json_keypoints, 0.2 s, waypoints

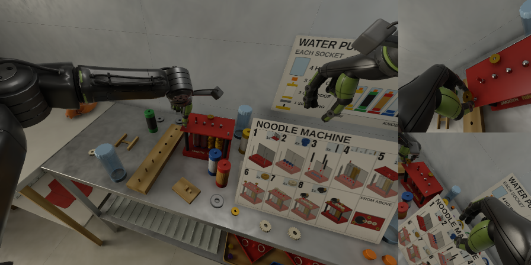R 423 -261 1181, 0 0 -100, 98 18 0, 34, tips 15 22 125, 24 72 126, 7 71 125, -10 40 66, -22 39 59. L 590 60 1010, 0 8 -100, -100 -1 -1, 10, tips 17 -29 124, 16 -62 125, 7 -45 63, -10 -43 56, -22 -42 51. Base. Head 1 43. Camera 106 0 1404, 73 2 -69, 2 -100 0
{"right": {"points": [423.2, -260.3, 1300.9, 396.4, -265.3, 1180.9, 449.8, -255.7, 1180.9], "thumb": [15.0, 22.2, 124.8], "index": [23.8, 71.6, 125.7], "middle": [6.5, 71.3, 125.1], "ring": [-10.0, 40.1, 65.8], "little": [-21.5, 39.2, 59.5]}, "left": {"points": [589.9, 50.6, 1129.6, 575.4, 60.2, 1009.9, 605.4, 60.5, 1010.1], "thumb": [16.6, -28.8, 124.1], "index": [16.2, -62.4, 125.5], "middle": [6.6, -45.1, 62.8], "ring": [-10.2, -43.2, 55.7], "little": [-22.2, -42.0, 51.0]}, "base": [0.0, 0.0, 0.000], "head": [0.019, 0.755]}

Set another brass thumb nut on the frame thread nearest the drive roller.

{"right": {"points": [422.9, -260.5, 1300.9, 396.5, -265.1, 1180.8, 450.1, -255.9, 1180.9], "thumb": [15.8, 22.5, 124.2], "index": [23.8, 71.8, 125.9], "middle": [6.2, 71.8, 125.1], "ring": [-10.1, 40.4, 66.4], "little": [-20.9, 38.6, 59.6]}, "left": {"points": [590.1, 50.6, 1124.5, 580.5, 60.3, 1004.8, 600.5, 60.5, 1004.9], "thumb": [18.5, -44.8, 119.1], "index": [18.4, -45.7, 119.9], "middle": [6.6, -45.2, 62.9], "ring": [-10.3, -43.5, 55.4], "little": [-21.8, -42.0, 51.1]}}
